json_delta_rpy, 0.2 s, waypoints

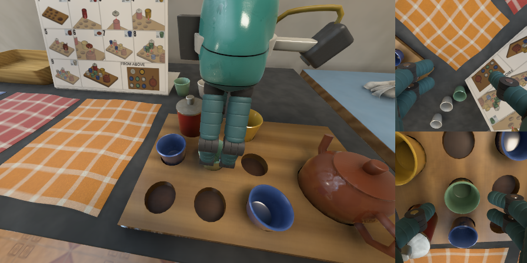R 325 3 892, 0 1 -100, -100 -1 0, 61, tips 0 -40 145, 12 38 146, -12 39 146. L 435 272 1071, 1 0 -100, 73 68 1, 64, tips 0 42 146, 12 -40 147, -12 -40 147. Base. Head 9 46. Camera 188 12 1035, 69 10 -72, 15 -99 0

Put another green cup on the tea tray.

{"right": {"position": {"x": 6.4, "y": -2.1, "z": 32.0}, "rotation": {"roll": 0.0, "pitch": 0.0, "yaw": -1.0}, "grip": 0.49, "thumb": {"thumb_x": 0.0, "thumb_y": -0.2, "thumb_z": 0.0}, "index": {"index_x": 0.0, "index_y": 0.4, "index_z": 0.0}, "middle": {"middle_x": 0.0, "middle_y": -0.2, "middle_z": 0.0}}, "left": {"position": {"x": 9.6, "y": -9.7, "z": -9.0}, "rotation": {"roll": 0.0, "pitch": 0.0, "yaw": -3.0}, "grip": 0.52, "thumb": {"thumb_x": 0.0, "thumb_y": 0.7, "thumb_z": 0.0}, "index": {"index_x": 0.0, "index_y": -1.2, "index_z": 0.1}, "middle": {"middle_x": 0.0, "middle_y": -0.3, "middle_z": 0.0}}, "base": {"forward": 0.0, "left": -0.1, "turn_left": 0.0}}
